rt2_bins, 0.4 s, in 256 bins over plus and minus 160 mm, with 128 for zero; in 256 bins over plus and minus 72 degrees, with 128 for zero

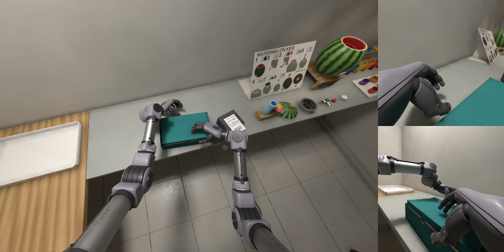R 495 -45 857, -10 69 -72, 73 54 41, 58, tips 13 11 124, 24 84 125, 5 85 125, -14 86 121, -36 86 109. L 683 55 828, 3 -64 -77, -97 16 -17, 40, tips 15 -19 125, 23 -74 126, 5 -74 126, -13 -75 121, -34 -75 109. Base. Camera 222 0 1543, 44 0 -90, -1 -100 0

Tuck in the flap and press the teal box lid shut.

0 125 127 117 128 123 128 97 128 128 128 128 128 128 128 128 128 128 127 128 128 128 128 128 128 130 128 128 128 147 128 128 128 128 128 128 128 128 128 128 128 128 128 128 128 128 128 128
